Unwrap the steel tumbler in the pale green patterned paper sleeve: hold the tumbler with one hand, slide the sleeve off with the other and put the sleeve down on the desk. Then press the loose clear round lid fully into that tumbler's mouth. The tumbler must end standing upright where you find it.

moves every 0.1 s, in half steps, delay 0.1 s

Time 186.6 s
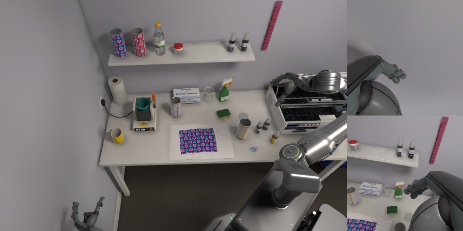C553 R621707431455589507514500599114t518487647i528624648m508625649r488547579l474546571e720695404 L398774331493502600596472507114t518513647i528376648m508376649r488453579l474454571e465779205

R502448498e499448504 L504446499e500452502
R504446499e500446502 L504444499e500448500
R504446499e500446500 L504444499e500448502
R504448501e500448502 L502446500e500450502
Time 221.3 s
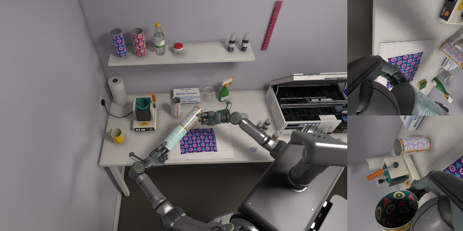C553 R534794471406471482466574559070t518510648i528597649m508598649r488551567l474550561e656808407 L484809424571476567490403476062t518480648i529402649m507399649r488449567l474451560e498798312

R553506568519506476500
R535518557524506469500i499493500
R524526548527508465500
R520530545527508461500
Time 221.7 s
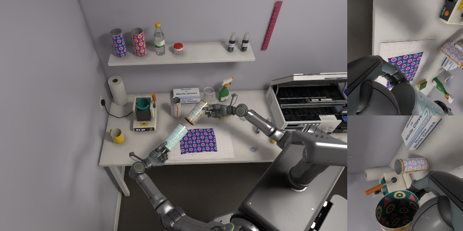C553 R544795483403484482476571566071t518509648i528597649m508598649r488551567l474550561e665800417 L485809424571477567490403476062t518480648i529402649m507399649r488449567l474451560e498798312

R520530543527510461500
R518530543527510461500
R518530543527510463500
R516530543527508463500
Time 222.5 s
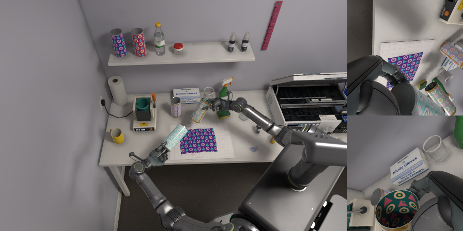C553 R550809500406532494511548587071t518509648i528597649m508598649r488551567l474550561e661798423 L485809424571477567490403476062t518480648i529402649m507399649r488449567l474451560e498798312

R515532540529510464500
R515532540527510463500
R515532540527510463500
R513534540527508461500
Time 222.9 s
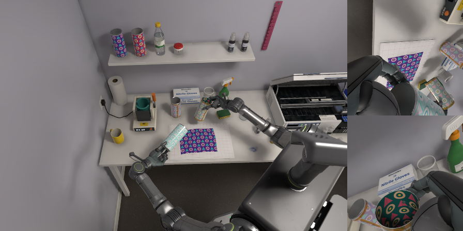C553 R554816508415552506524528593071t518509648i528597649m508598649r488551567l474550561e656799423 L485809424571477567490403476062t518480648i529402649m507399649r488449567l474451560e498798312

R513544538527508463500
R510552534525508467500
R507564523519506476500
R504570513512504485500
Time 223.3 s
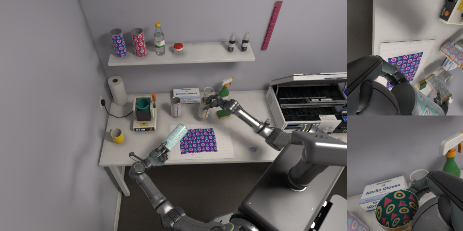C553 R557824516428567519532507595071t518509648i528597649m508598649r488551567l474550561e649801422 L485809424571477567490403476062t518480648i529402649m507399649r488449567l474451560e498798312

R504562503
R500548498
R501528496
hold
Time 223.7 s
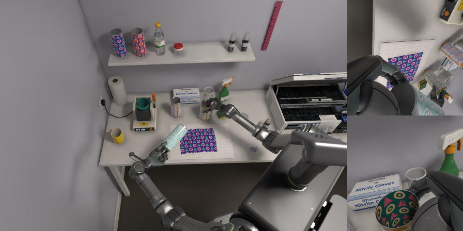C553 R557835519433571523533500594071t518509648i528597649m508598649r488551567l474550561e645803418 L485809424571477567490403476062t518480648i529402649m507399649r488449567l474451560e498798312

hold
hold
hold
Rt500507500i500496500m500497500
Rt500499500i500499500m500499500
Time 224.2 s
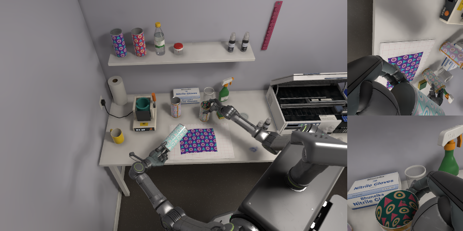C553 R557837518433571524534500594071t518509648i528597649m508598649r488551567l474550561e644803418 L485809424571477567490403476062t518480648i529402649m507399649r488449567l474451560e498798312

Ri500501500m500501500
hold
Rt501500500i500502500m500502500
Rt500499500
Rt500495500i500505500m500505500r500500501
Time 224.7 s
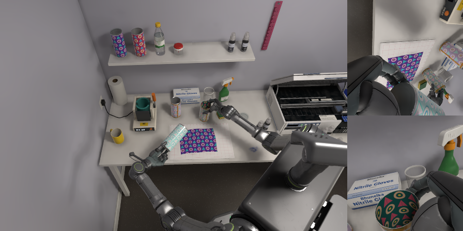C553 R557837518433571524534500594075t519507648i528599649m508600649r488551567l474550561e644803418 L485809424571477567490403476062t518480648i529402649m507399649r488449567l474451560e498798312

Rt499493500i500509500m500509500r500498505l500500503
Rt499491500i500512500m500511500r500499504l500499504
Rt500491500i500512500m500511500r500498508l501497507
Rt500491500i500510499m500510499
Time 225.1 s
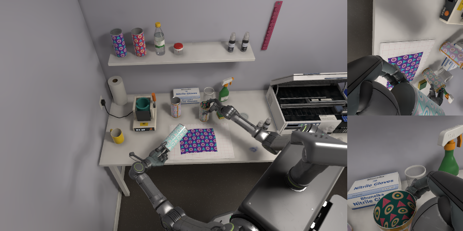C553 R557837518433571524534500594093t518499648i528610650m508610650r488549571l474549564e644803418 L485809424571477567490403476062t518480648i529402649m507399649r488449567l474451560e498798312

Rt500495500r500499506l500500503
Ri500503500m500504500l500500502
Rr500500502l501500502
Rr500500501l501500502
Rl501500501
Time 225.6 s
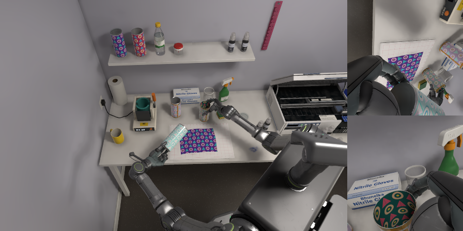C553 R557837518433571524534500594108t518492648i528619649m508619649r488548578l474547570e644803418 L485809424571477567490403476062t518480648i529402649m507399649r488449567l474451560e498798312

Rl500500501
hold
R507490495
R517478490
R536458485
R556436477
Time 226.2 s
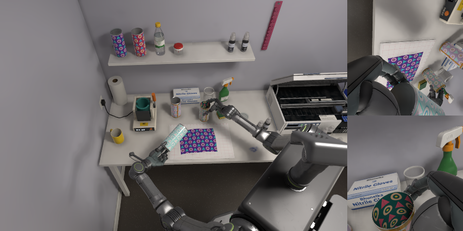C553 R559835518433571524534500594108t518493648i528618649m508619649r488548578l474547571e646803418 L484809424571477567490403476062t518480648i529402649m507399649r488449567l474451560e498798312

R565422466497498504500 Li497525496m500525494
R563420454493498509500
R540430445487496518500
R508452441480494526500
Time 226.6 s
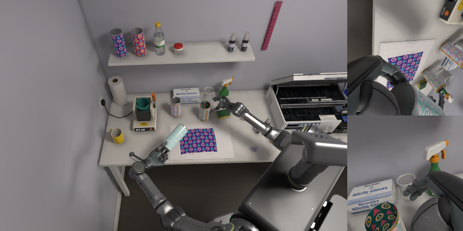C553 R569823512431569522533503594108t518493648i528618649m508619649r488548578l474547571e659801418 L485809424571477567490403476062t518480648i529402649m507398649r488449567l474451560e498798312

R482472437475492533500
R470484437473490537500
R466486435473490537500
R466486435473492537500
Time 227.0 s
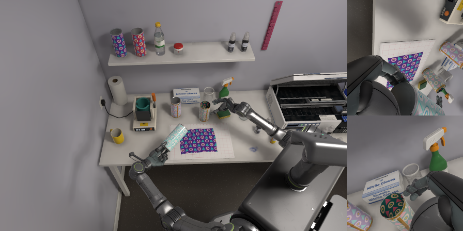C553 R567818501419557510527522594108t518493648i528618649m508619649r488548578l474547571e667800416 L484809424571476567490403476062t518480648i529402649m507398649r488449567l474451560e498798312

R465488435473492537500
R465488435473492539500
R465488435473492539500
R465488435473492537500
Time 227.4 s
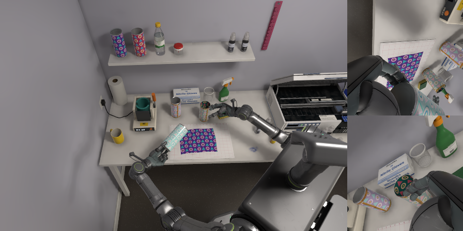C553 R560815490408539498516542589108t518493648i528618649m508619649r488548578l474547571e670801413 L485809424571477567490403476062t518480648i529402649m507398649r488449567l474451560e498798312

R465488435473490537500
R463490434473490537500
R465490435475492537500
R463490434475492537500
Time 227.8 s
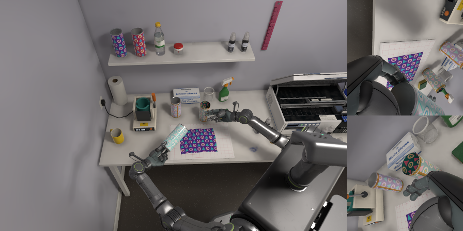C553 R554813479402517489501558581108t518493648i528618649m508619649r488548578l474547571e670804407 L485809424571477567490403476062t518480648i529402649m507398649r488449567l474451560e498798312

R463490432475492537500
R463490432473492537500
R461490432473492537500
R459490432473492537500
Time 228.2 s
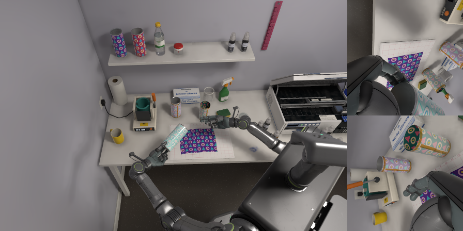C553 R547810467402493484484569571108t518493648i528618649m508619649r488548578l474547571e667808399 L485809424571477567490403476062t518480648i529402649m507398649r488449567l474451560e498798312

R453496429478492531500
R446502426482494526500
R447506432490496517500
R457508446
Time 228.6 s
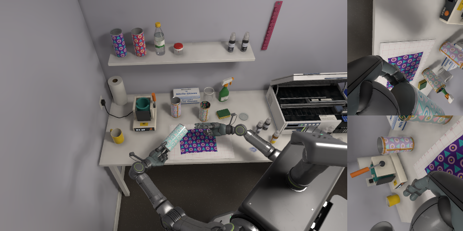C553 R539809455405473483468573560108t518493648i528618649m508619649r488548578l474547571e660813389 L485809424571477567490403476062t518480648i529402649m507398649r488449567l474451560e498798312

R472504466498498502500
R486502482
hold
hold
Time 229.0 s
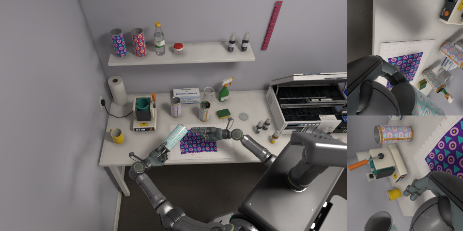C553 R534810450406471482466573559108t518493648i528618649m508619649r488548578l474547571e654816381 L484809424571476567490403476062t518480648i529402649m507398649r488449567l474451560e498798312

hold
R459490488t500505500i500497500m500497500
R418480477t500506500i500495500m500496500
R389474469500498498500t500506500m500496500
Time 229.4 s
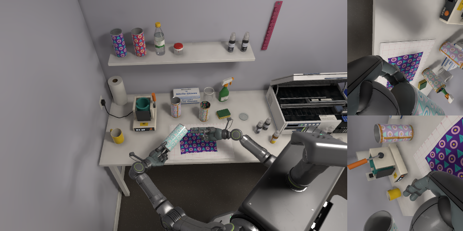C553 R531810449406471482466573559104t518495648i528616649m508617649r488548578l474547571e652816381 L485809424571477567490403476062t518480648i529402649m507398649r488449567l474451560e498798312

R387474466t500506500i500496500m500496500
R401476468t500506500i500496500m500496500
R417480473500498498500t500506500i500496500m500496500
R436484479t500506500i500496500m500495500
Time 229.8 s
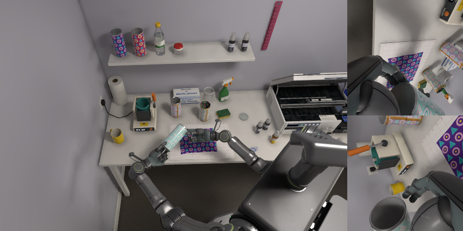C553 R512806443406472481466574559091t518503648i528611649m508612649r488548578l474547571e634817377 L484809424570476567490403476062t518480648i529402649m507398649r488449567l474451560e498798312

R456488486t500505500i500496500m500495500
R475492491t500505500i500496500m500495500
Rt500505500i500496500m500495500
Rt500505500i500496500m500495500
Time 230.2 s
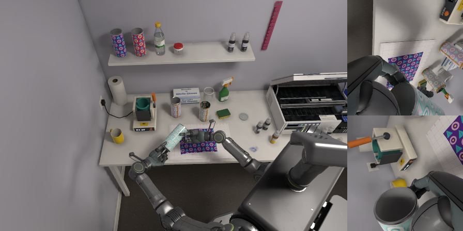C553 R504804441406472481466574558079t518509648i528606649m508606649r488548578l474547571e625816376 L484809424571476567490403476062t518480648i529402649m507398649r488449567l474451560e498798312

Rt500504500i500496500m500495500
Rt500499500i500495500m500495500
Ri500495500m500495500
Ri500495500m500495500
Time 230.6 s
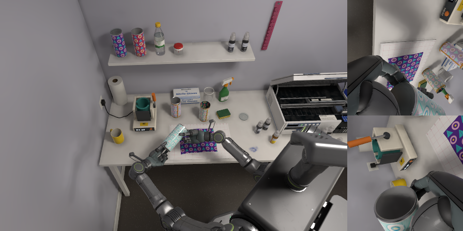C553 R504804441406472481466574558072t518511648i528600649m508600649r488548578l474547571e624816376 L484809423570477567490403476062t518480648i529402649m507398649r488449567l474451560e498798312

Ri500495500m500495500
Ri500495500m500499500
Ri500495500
Rt500508500i500497500m500496499
Rt501524499i499491499m500489498r500500497l501500498
Rt502537495i498484498m499483496l501500497
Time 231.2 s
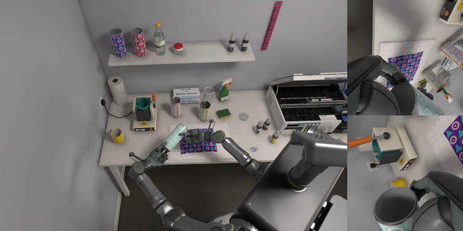C553 R504804441406472481466574558068t518510648i528595649m508596649r488548578l474547571e624816376 L484809423571476567490403476062t518480648i529402649m507398649r488449567l474451560e498798312

Rt503540493i498481497m499481495r500500496
R502498500t503540492i498480497m499480495r500500497l501501497
Rr500500497l501501497
Ri499480496r500500497l501501497
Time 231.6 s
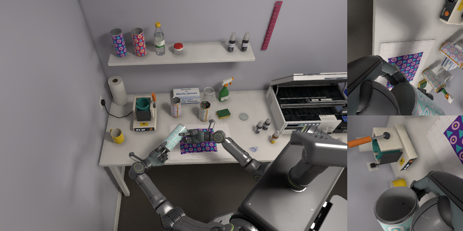C553 R504804441406472481466574558065t518512648i528595649m507596649r488548574l475547567e624816376 L484809423571476567490403476062t518480648i529402649m507398649r488449567l474451560e498798312

Rr500501497l500500497
Lt503455485
Rr500501497l500500497
hold
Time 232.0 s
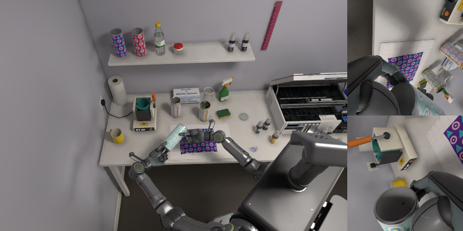C553 R504804441406472480466574558065t518512648i528595649m507596649r488549571l475548564e624816376 L484809424571476567490403476062t518480648i529402649m507398649r488449567l474451560e498798312

Rm500480495r500501497l500501498 Lt501476495i498513499m500513498
Lt500500501i500501500m500501500
Lt500501500i500499500m500499500
Ri498480497r499502499l500501499
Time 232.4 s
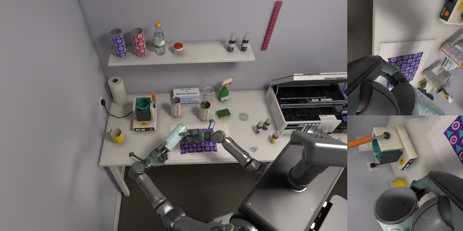C553 R504804441406472480466574558065t518512648i529594649m507595649r488550568l474549561e624816376 L484809424570476567490403476065t518482648i529401649m507398649r488449567l474451560e498798312

Lt500500499i500499500m500499500
hold
Lt500504500i500496500m500496500r500500501l500500501
Lt500509500i499492500m500492500r500503504l500501502
Lt500513500i499488500m500488500r500502507l501502506
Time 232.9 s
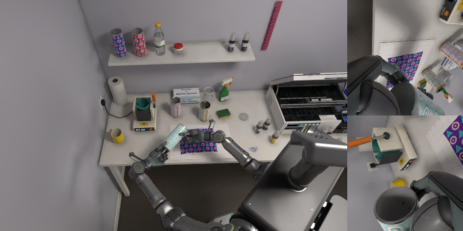C553 R504804441406472481466574558065t518512648i528595649m507596649r488551567l474550560e624816376 L484809424570476567490403476072t518484648i529397649m507393649r488449567l474451561e498798312

Lt500513500i499489500m500489500r500501505l501501504
Lt500512500i500490500m500490500r500500503l501501506
Lt500509500r500500502l500501505
Li500498500m500498500r500500502
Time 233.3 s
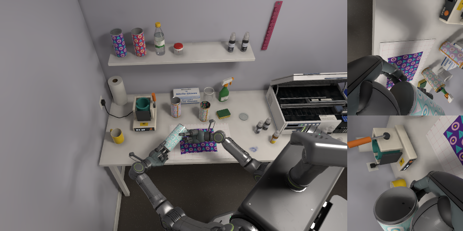C553 R504805441406473481467574559065t518512648i528595649m507596649r488551567l474550560e624816376 L484809424570476567490403476101t518500648i528382649m508380649r488451573l474453567e498798312

Li500502500m500501500r500500502
Li500503500m500502500r500500502l501500502
Li500503500m500503500r500500502l501500501
Li500502500m500503500r500500502
Lm500503500r500500502
Lm500503500r500501502
Lm500503500
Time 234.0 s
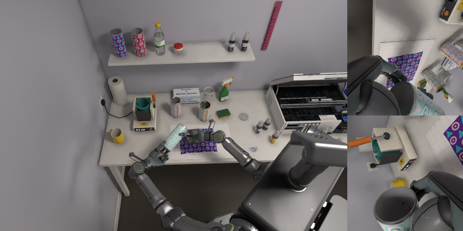C553 R504804441406473481467574559065t518512648i528595649m507596649r488551567l474550560e624816376 L484809423570476567490403476102t518504648i528385649m507383649r488452578l475453571e498798312

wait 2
R509494505 L499498494
R522488519 L493502489
R546486535503502496500 L485504480
R572484548505504491500 L476508470
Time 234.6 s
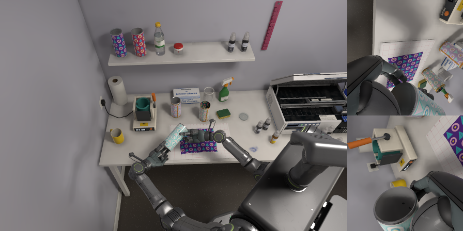C553 R506804443406473481467574559065t517512648i528595649m507596649r488551567l474550560e625816377 L484809423570476567490403476101t518504648i528385649m507385649r488452579l475453571e498798312

R596490547508506483500 L467508461
R614500540514510474500 L460508450
R623508529518514468500 L457504442
R626510523521516465500 L457500434
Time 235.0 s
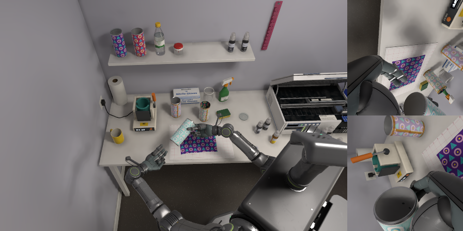C553 R520803451403483483476574563065t517512648i528595649m507596649r488551567l474550560e639816385 L479811417570476567490403476101t518504648i528385649m507385649r488452579l475453571e494798307

R624512521521516463500 L459494430
R624514521521516463500 L461490428
R624516523521518463500 L463490430
R624516523521518463500 L466488435
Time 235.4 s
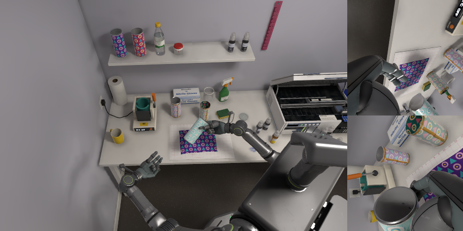C553 R541807456401507491498568573065t517512648i528595649m507596649r488551567l474550560e656814386 L471810406570476567490403476101t518504648i528385649m507385649r488452579l475453571e489798298

R624514521521516463500 L472490442
R624514521521516463500 L476492452
R622516521521516463500 L481492463
R622516521522518461500 L487494474
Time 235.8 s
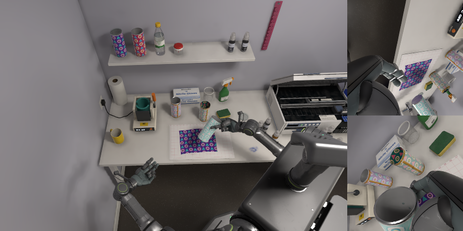C553 R563811461404529503520556581065t517512648i528595649m507596649r488551567l474550560e673810387 L466809396570476567490403476101t518504648i528385649m507385649r488452579l475453571e486798290

R622518521522518461500 L492496483
R622516521524518461500
R622518521524516461500 L499498494
R620518520522516461500
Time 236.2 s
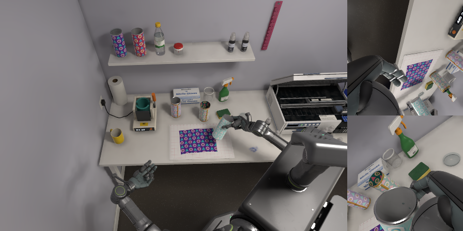C553 R584815466415549518539538584065t517512648i528595649m507596649r488551567l474550560e687805386 L464808392570476567490403476101t518504648i528385649m507385649r488452579l475453571e484798287

R620520520522516461500
R620520520521518463500
R610530519521516465500
R593546515518514470500
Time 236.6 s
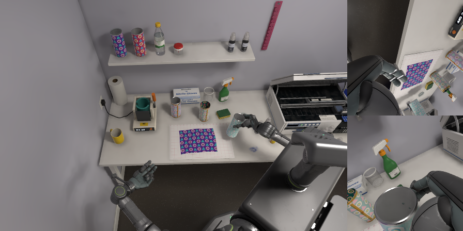C553 R606819470430564532553517583065t517512648i528595649m507596649r488551567l474550560e698799383 L464808392570476567490403476101t518504648i528385649m507385649r488452579l475453571e484798287

R567562509513510478500
R540570503
R518568500503504492500t505539492r500500499
R506556499
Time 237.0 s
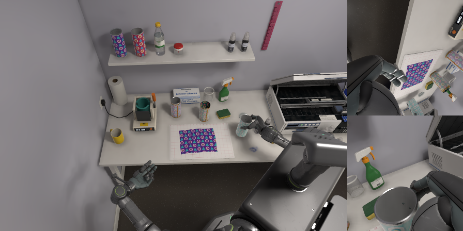C553 R619829473442570542559502581065t517512648i528595649m507596649r488551567l474550560e701798376 L464808392570476567490403476101t518504648i528385649m507385649r488452579l475453571e484798287

R503538496
hold
hold
hold
